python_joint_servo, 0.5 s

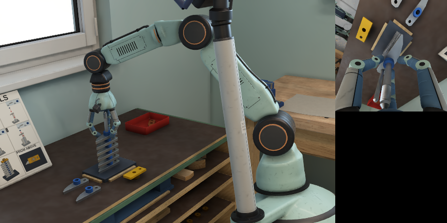R joints -34 24 79 -6 69 19, 445 293 152, -3 -1 -100, 96 29 -3, 34, tips 0 -27 147, 20 12 146, -20 12 146. Torso joints 161. Base. Camera -809 1021 707, 74 -59 -32, -63 -77 -4
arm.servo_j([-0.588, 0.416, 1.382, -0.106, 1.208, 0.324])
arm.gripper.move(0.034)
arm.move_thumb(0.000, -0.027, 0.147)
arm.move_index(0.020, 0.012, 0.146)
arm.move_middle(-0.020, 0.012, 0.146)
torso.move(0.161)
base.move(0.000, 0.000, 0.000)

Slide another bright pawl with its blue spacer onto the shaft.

arm.servo_j([-0.588, 0.416, 1.383, -0.105, 1.207, 0.324])
arm.gripper.move(0.057)
arm.move_thumb(0.000, -0.037, 0.146)
arm.move_index(0.032, 0.018, 0.146)
arm.move_middle(-0.032, 0.018, 0.146)
